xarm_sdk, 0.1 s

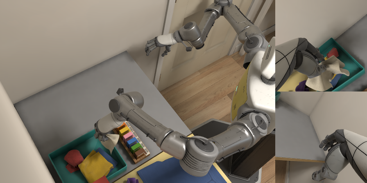R 571 -184 117, 29 10 -95, 90 31 31, 75, tips 11 5 134, 25 96 136, 6 97 135, -11 97 131. L 667 379 222, 0 0 -100, -72 -69 0, 1, tips 18 -46 132, 25 -63 135, 6 -63 135, -11 -59 131. Base. Camera 452 919 1504, 9 -52 -85, -96 -26 6
right.set_servo_cartesian([570.9, -183.6, 117.5, 162.2, -0.1, 109.3])
right.set_gripper_position(614)
right.move_thumb(11.2, 5.3, 133.7)
right.move_index(24.8, 96.4, 135.7)
right.move_middle(6.4, 96.5, 135.4)
right.move_ring(-11.4, 97.4, 131.0)
left.set_servo_cartesian([666.8, 378.6, 221.6, 179.8, 0.1, -46.2])
left.set_gripper_position(5)
left.move_thumb(18.0, -46.4, 132.5)
left.move_index(24.9, -63.0, 135.0)
left.move_middle(6.2, -63.4, 134.6)
left.move_ring(-11.1, -58.9, 131.4)
base.move(0.0, 0.0, 0.0)

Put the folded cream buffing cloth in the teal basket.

right.set_servo_cartesian([570.9, -183.2, 117.6, 162.2, -0.1, 109.2])
right.set_gripper_position(612)
right.move_thumb(11.2, 4.9, 133.4)
right.move_index(24.7, 96.6, 135.7)
right.move_middle(6.3, 96.2, 135.4)
right.move_ring(-11.5, 97.7, 131.0)
left.set_servo_cartesian([664.3, 406.1, 212.6, 179.8, 0.2, -49.7])
left.set_gripper_position(0)
left.move_thumb(18.9, -60.0, 126.5)
left.move_index(23.4, -52.8, 131.1)
left.move_middle(6.1, -58.4, 132.5)
left.move_ring(-11.1, -58.8, 131.3)
